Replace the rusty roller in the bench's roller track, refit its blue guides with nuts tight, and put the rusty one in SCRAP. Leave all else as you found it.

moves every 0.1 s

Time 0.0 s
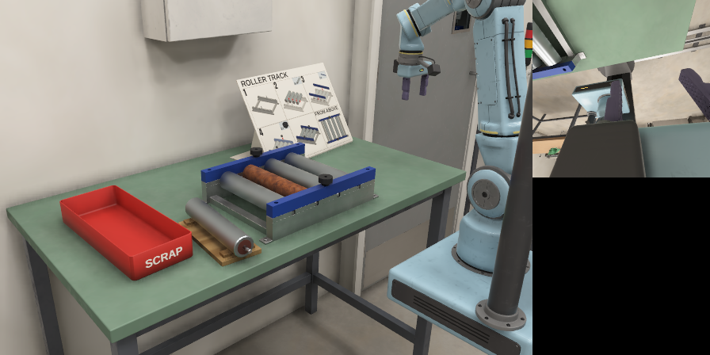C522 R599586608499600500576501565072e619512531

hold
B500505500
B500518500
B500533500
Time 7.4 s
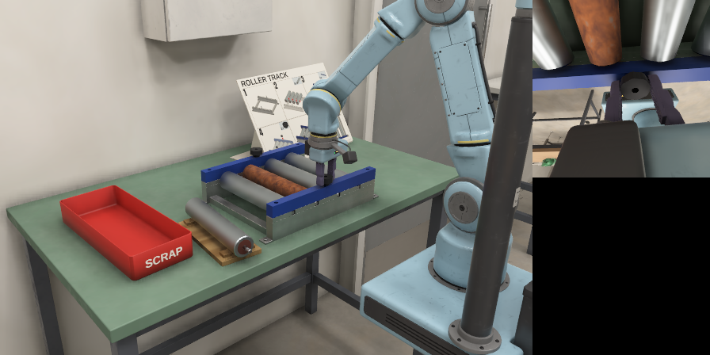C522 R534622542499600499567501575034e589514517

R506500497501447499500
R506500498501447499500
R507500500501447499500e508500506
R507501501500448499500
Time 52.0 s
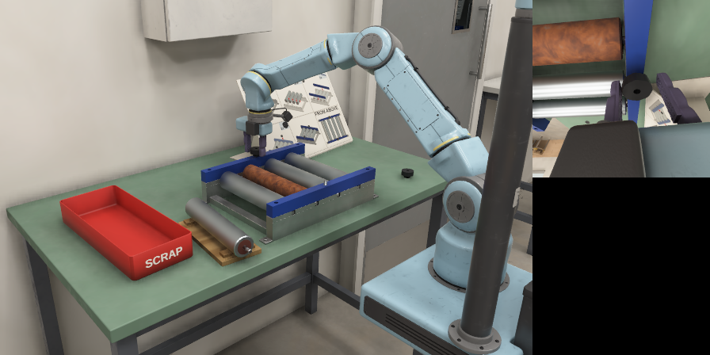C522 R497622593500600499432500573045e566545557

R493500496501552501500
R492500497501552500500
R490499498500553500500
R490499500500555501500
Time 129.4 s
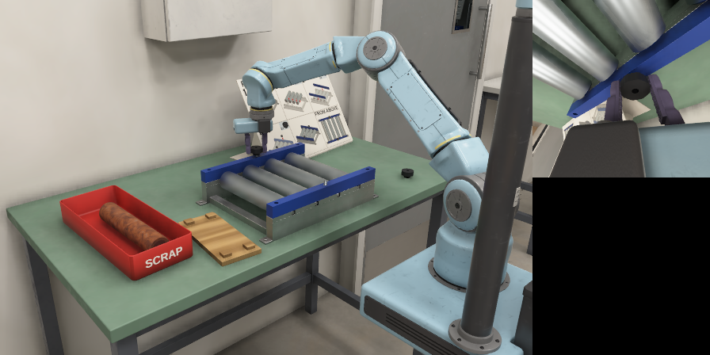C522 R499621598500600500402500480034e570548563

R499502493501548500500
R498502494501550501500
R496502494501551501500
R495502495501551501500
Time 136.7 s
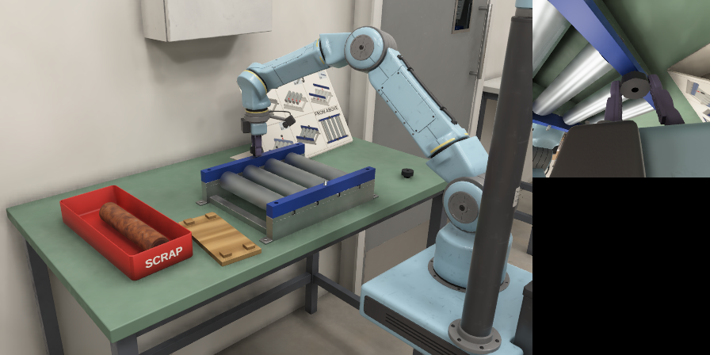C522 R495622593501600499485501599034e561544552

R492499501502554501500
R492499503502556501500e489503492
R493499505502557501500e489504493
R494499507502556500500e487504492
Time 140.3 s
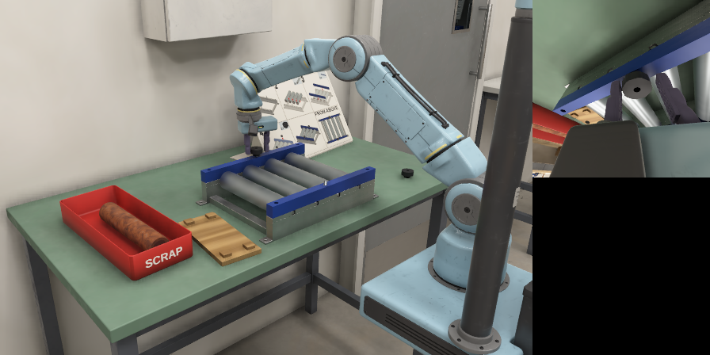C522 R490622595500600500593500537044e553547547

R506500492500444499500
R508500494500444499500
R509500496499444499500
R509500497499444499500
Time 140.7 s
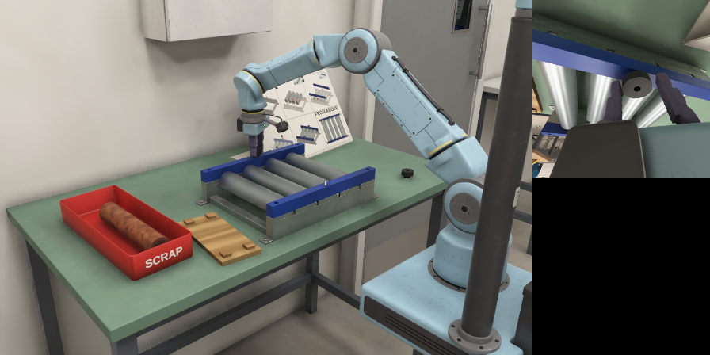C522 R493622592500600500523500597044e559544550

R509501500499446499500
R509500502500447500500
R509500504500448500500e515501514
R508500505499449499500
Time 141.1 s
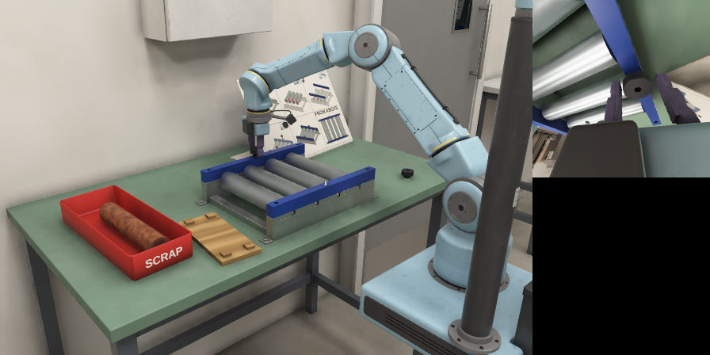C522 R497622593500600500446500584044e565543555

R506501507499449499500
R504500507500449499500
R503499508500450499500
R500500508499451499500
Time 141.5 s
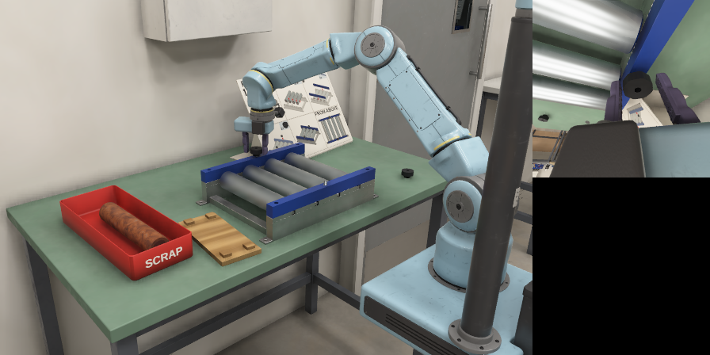C522 R499621596500600501403500524044e569546559

R499501507499460500500e505511514
R499500504500480500500e505507510
R500500501500495500500e501503504
hold
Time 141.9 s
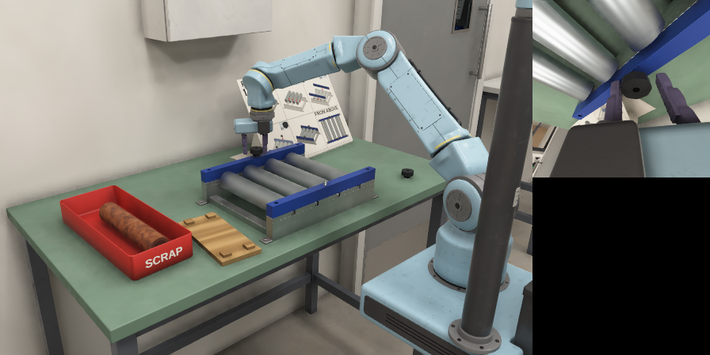C522 R499622598500600500401500487044e570549563

hold
hold
R500500499500505500460
R499500498500512500460
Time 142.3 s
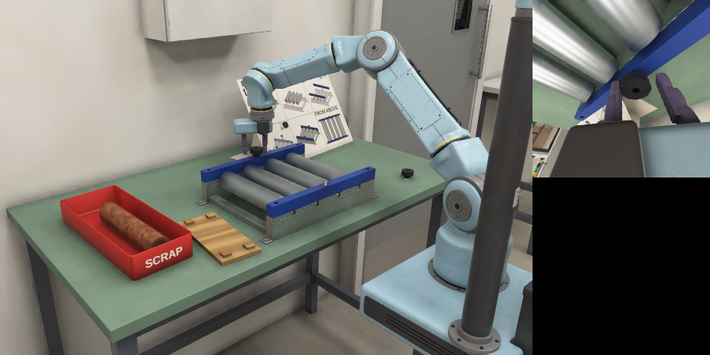C522 R499622597500600500400500493042e570548563

R499500496500527500460
R498500494500541501463
R497500493501549501500
R496500493501550501500
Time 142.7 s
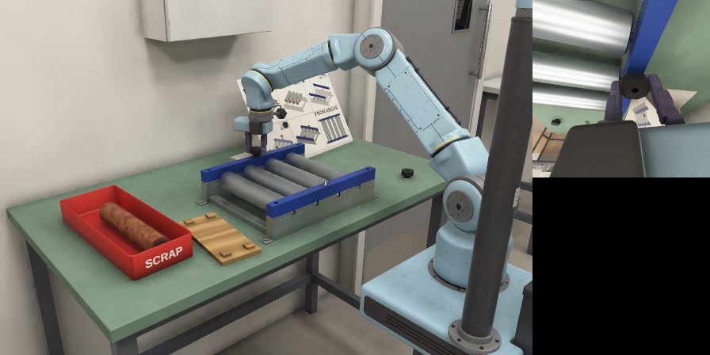C522 R498622595501600500414501552034e568546560

R495500494501551501500
R494500495501552501500
R493500496501553501500
R492499498502553502500
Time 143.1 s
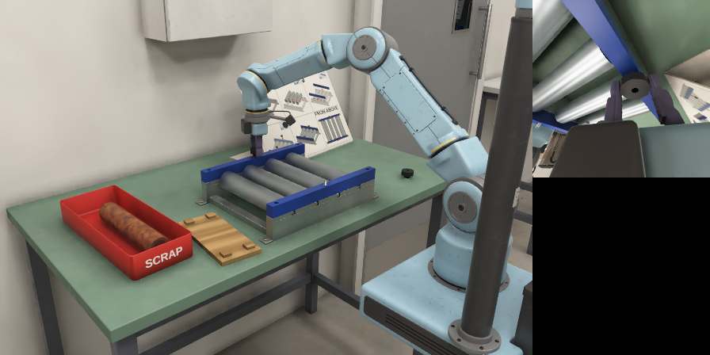C522 R496622593501600499477501597034e563545555

R492499500502553502500
R492499502502553501500
R492499503502554501500
R493499505502555501500e490502493
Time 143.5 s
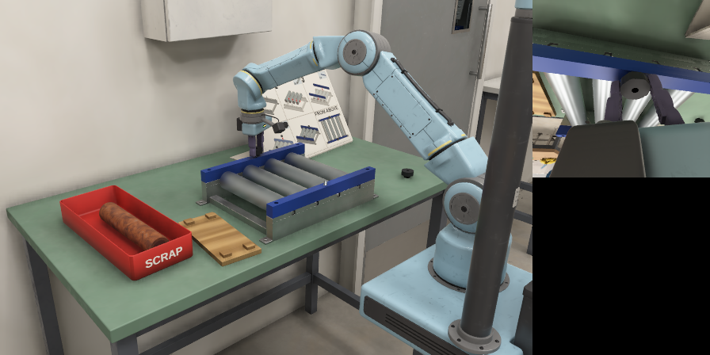C522 R492622593500600499555501584034e558545551

R494499506502556500500e489504494
R496499508502556500500
R497499509502556500500
R499499509502556500500
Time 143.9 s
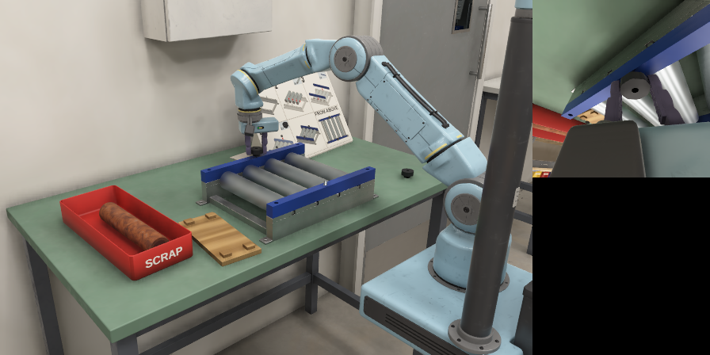C522 R490622596499600499597501525034e553547548

R501499510502557500500
R503499509502559500500
R505499509501559500500
R507499508501558500500
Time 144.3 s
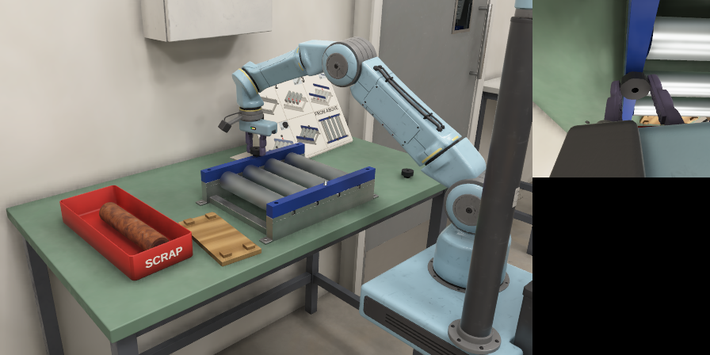C522 R491622600500600499575500434034e549549545

R508498506501557500500
R509498505501556500500
R510498503501556500500
R510498501501556500500
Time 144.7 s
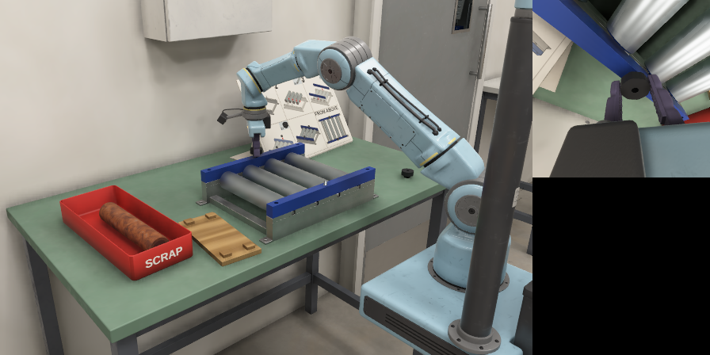C522 R494622601500600499500499400034e546549541

R510498499501556500500e496495489
R509498499501547500500
R506498499501525500500
hold
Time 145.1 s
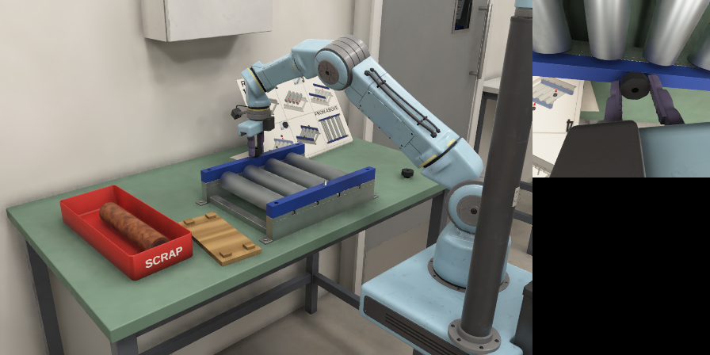C522 R496622601500600499448499414034e544548538

hold
R502498502501495500510
R501498504501487500500
R497499504501469499500
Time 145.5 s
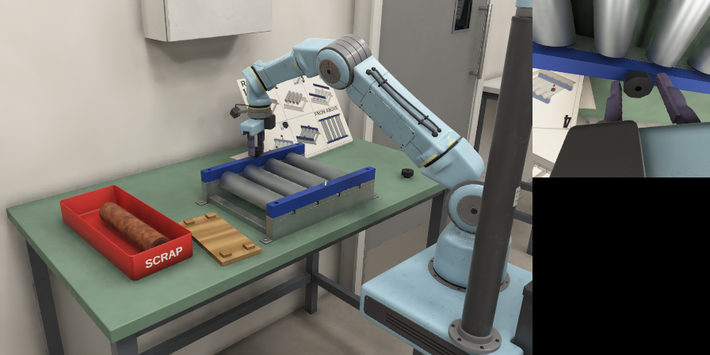C522 R497622601499600500455500410044e545548538

R492501503500452499500
R491501501500444499500
R491501499500444499500
R490501496499444499500
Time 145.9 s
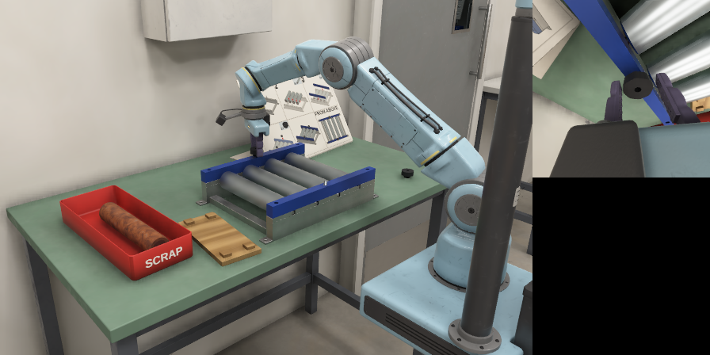C522 R493622602500600501531501405044e547549543

R491501495499444499500
R493500494499444500500
R494500492499444500500
R497500491500443499500
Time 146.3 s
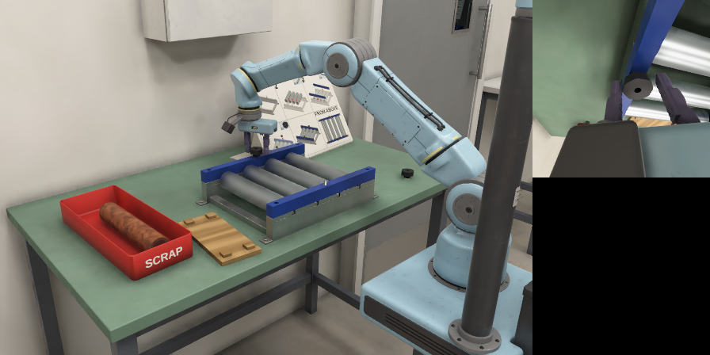C522 R490622599500600500592500460044e549549546

R498500489500442499500
R501499489500442499500
R503500490499442499500e514494507
R505500491499443499500
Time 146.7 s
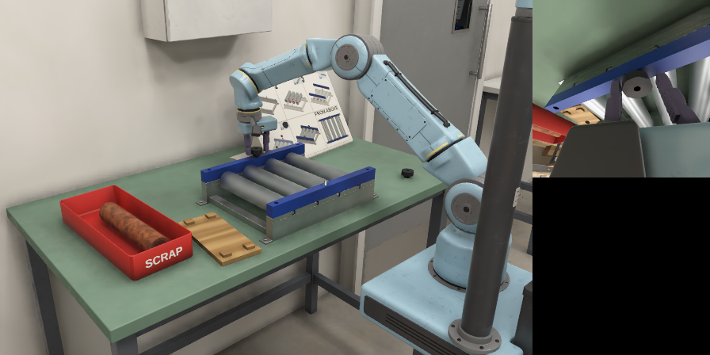C522 R490622594500600500584500553044e554547548

R506501493499444499500
R507500494500444500500
R509500496500444500500
R510500498500444499500
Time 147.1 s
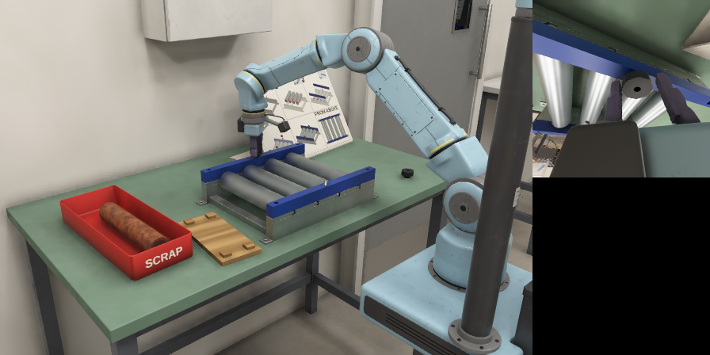C522 R493622592500600500526500597044e560544551

R509500500499446499500
R509500501499446499500
R509500503499448499500
R508500505500448499500e513504513
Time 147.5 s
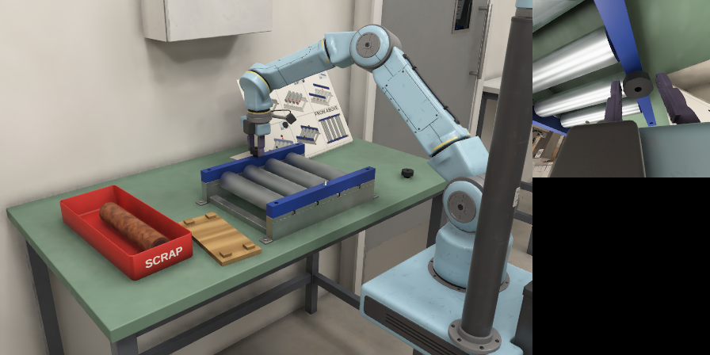C522 R498622593500600500440500580044e565544555

R506501507500449499500e512505514
R505500507499450500500e510506513
R502500507499451499500e507507512
R500501508499451499500e509514518
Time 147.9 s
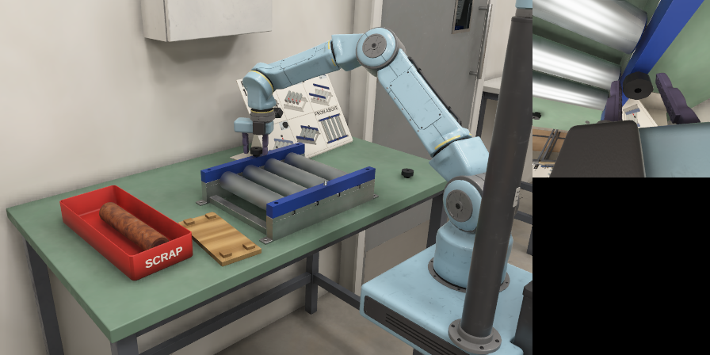C522 R499622596500600500402500518044e569547561

R498501508500454499500e511520524
R499500506500471500500e509516518
hold
hold
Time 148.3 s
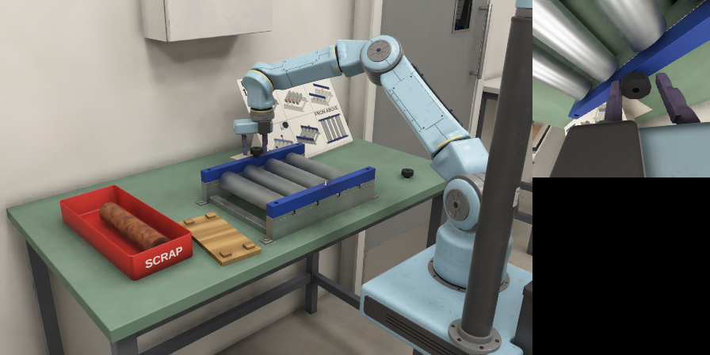C522 R499622598500600500402500482044e573552568

hold
R499500499500505500460
R499500498500512500460
R499501495500527500460e492489486
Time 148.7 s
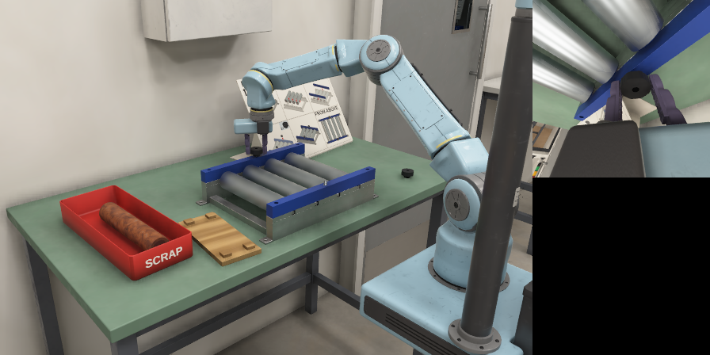C522 R499622598500600500400500496035e572552567

R499500493500541501465e488483479
R498500492500549501500
R496500492500551501500
R495500493501551501500
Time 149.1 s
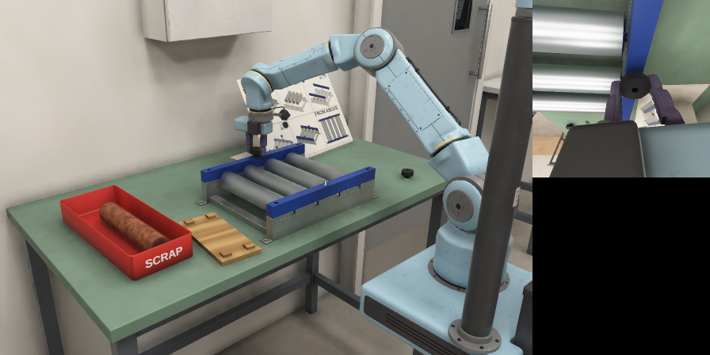C522 R498622595500600499422501563034e568547560

R494500495501550501500
R493500496501552501500
R492500497501553501500
R491500499502553501500
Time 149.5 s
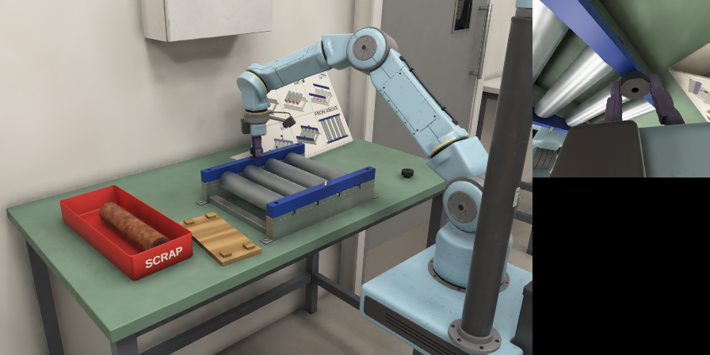C522 R495622593501600499489501599034e563545556

R491499501502554501500
R491499503502555501500
R492499504502556501500e490502493
R493499506503557501500
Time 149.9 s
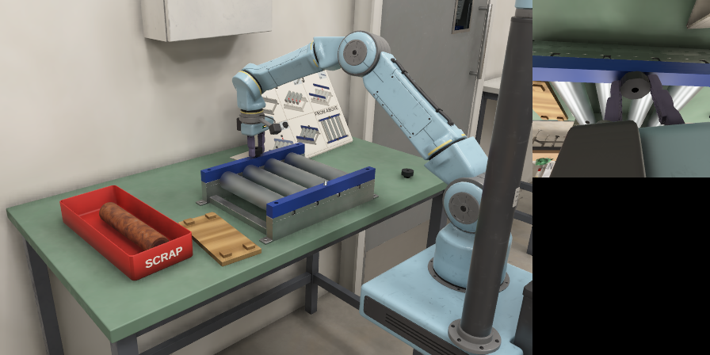C522 R492622593500600498565501576034e558546552

R494499508503557501500
R496499509502556500500
R498499509502557500500
R500499510502557500500
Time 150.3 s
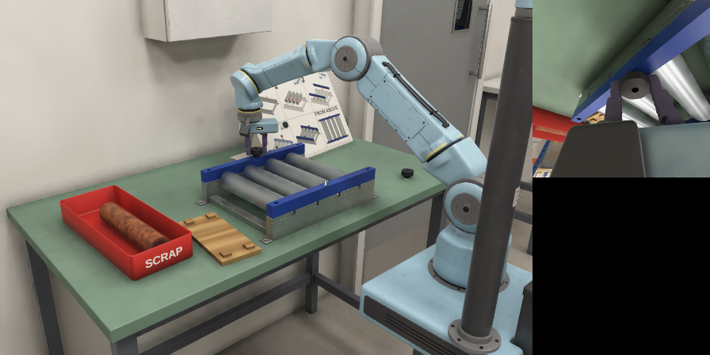C522 R490623597499600499600501501034e553548549

R502499510501556500500
R504499509501556500500
R506499508501556500500
R507498507501556500500
